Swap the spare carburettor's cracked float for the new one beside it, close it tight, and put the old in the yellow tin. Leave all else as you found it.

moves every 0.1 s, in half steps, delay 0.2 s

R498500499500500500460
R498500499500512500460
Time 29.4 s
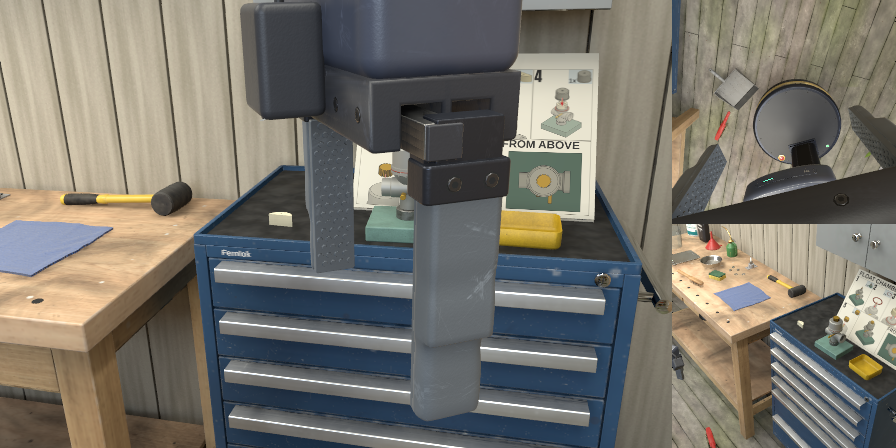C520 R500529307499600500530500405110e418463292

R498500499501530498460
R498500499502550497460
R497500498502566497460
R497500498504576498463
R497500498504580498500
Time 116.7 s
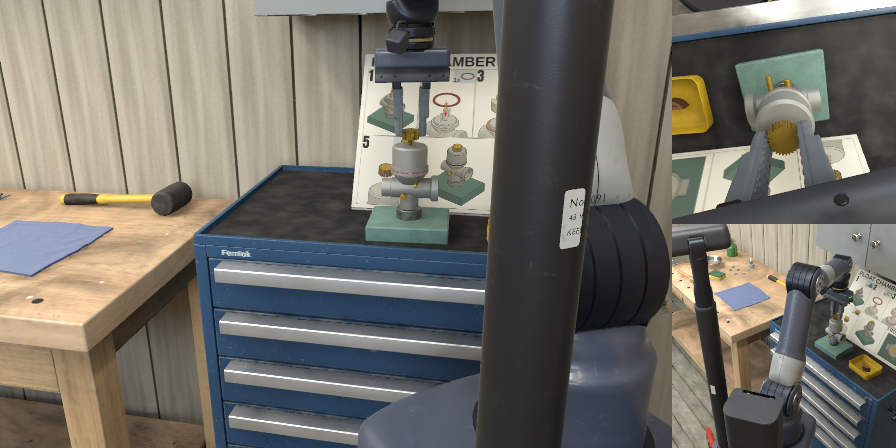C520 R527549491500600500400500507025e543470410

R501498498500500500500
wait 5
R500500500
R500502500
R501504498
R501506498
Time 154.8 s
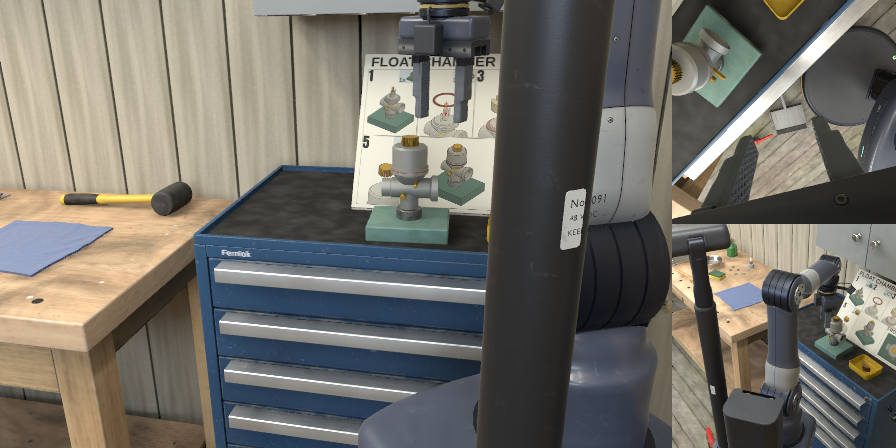C520 R533537459500600500574500433050e549462378

hold
hold
hold
R502500501
hold
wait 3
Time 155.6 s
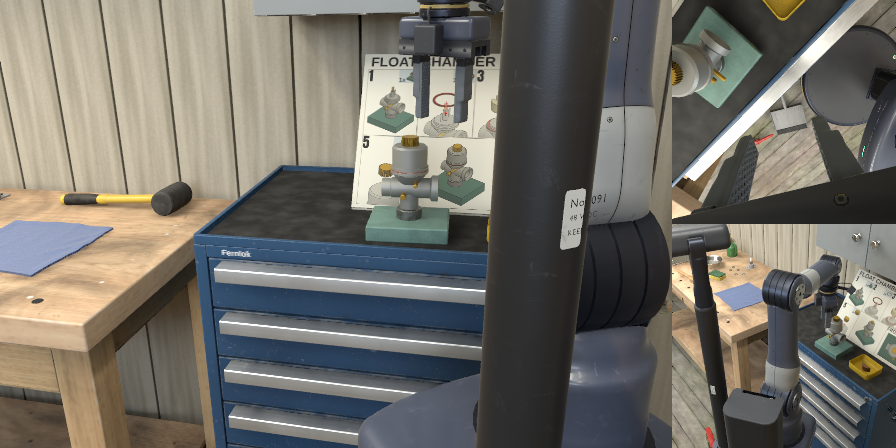C520 R533537459500600500574500433050e549462378

hold
hold
hold
hold
hold
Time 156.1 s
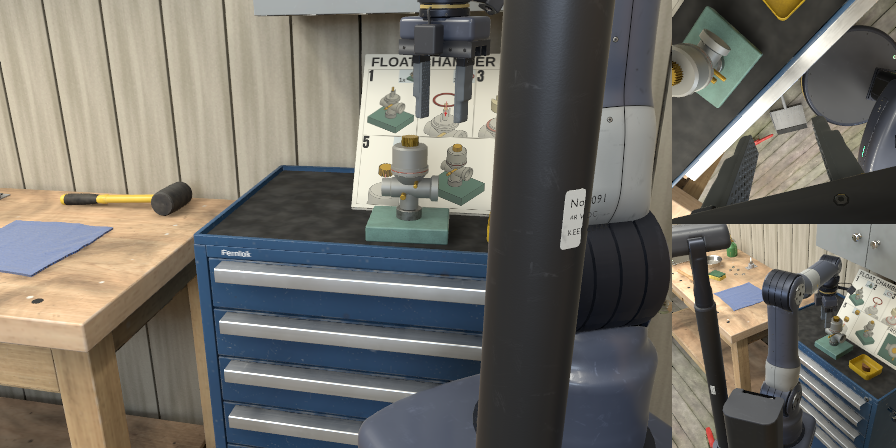C520 R533537459500600500574500433050e549462378

done
